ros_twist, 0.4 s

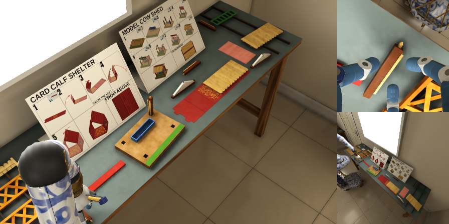R 345 -175 37, 2 -1 -100, -4 100 -1, 41, tips 0 -29 146, 24 14 146, -25 15 147. Base. Camera -267 61 1207, 45 -49 -75, -73 -68 0

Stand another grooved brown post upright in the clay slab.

twist: {linear: {x: -0.003, y: 0.003, z: -0.051}, angular: {x: 0.02, y: 0.02, z: -0.03}}
gripper: {position: 0.027}
thumb: {thumb_x: 0.000, thumb_y: 0.012, thumb_z: -0.002}
index: {index_x: -0.012, index_y: -0.008, index_z: -0.002}
middle: {middle_x: 0.014, middle_y: -0.007, middle_z: -0.006}
cmd_vel: {linear: {x: 0.000, y: 0.000}, angular: {z: 0.000}}
